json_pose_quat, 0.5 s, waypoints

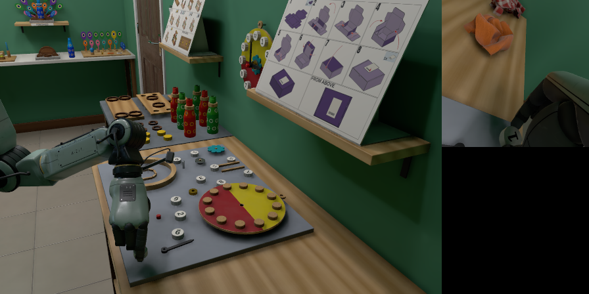R 156 -461 64, 1 1 -100, -77 -63 -1, 13, tips 20 35 148, 20 80 150, 8 54 76, -13 51 68. Base. Camera -303 -932 610, 79 45 -42, 51 -86 2
{"arm": {"position": [0.156, -0.461, 0.064], "rotation": [0.006, -0.903, 0.429, -0.001], "gripper": 0.013, "thumb": [0.020, 0.035, 0.148], "index": [0.020, 0.080, 0.150], "middle": [0.008, 0.054, 0.076], "ring": [-0.013, 0.051, 0.068]}, "base": [0.000, 0.000, 0.000]}

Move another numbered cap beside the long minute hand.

{"arm": {"position": [0.148, -0.470, 0.038], "rotation": [0.000, -0.884, 0.467, 0.000], "gripper": 0.000, "thumb": [0.021, 0.046, 0.146], "index": [0.022, 0.069, 0.147]}}
